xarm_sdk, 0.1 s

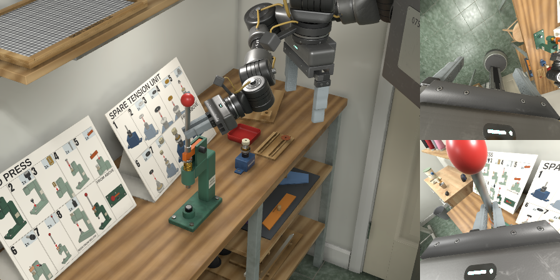R 672 -191 295, 92 -1 -40, -1 -100 0, 13. L 573 263 619, 0 0 -100, 0 -100 0, 110. Camera 1035 1192 1189, -25 -80 -54, -96 29 0
right.set_servo_cartesian([671.7, -191.0, 294.8, 179.5, -66.3, 0.1])
right.set_gripper_position(102)
left.set_servo_cartesian([573.1, 263.1, 618.5, 180.0, -0.1, 0.0])
left.set_gripper_position(850)

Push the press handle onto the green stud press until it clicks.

right.set_servo_cartesian([672.7, -192.1, 292.9, 179.3, -65.1, 0.5])
right.set_gripper_position(0)
left.set_servo_cartesian([576.2, 262.2, 617.6, 180.0, 0.0, 0.0])
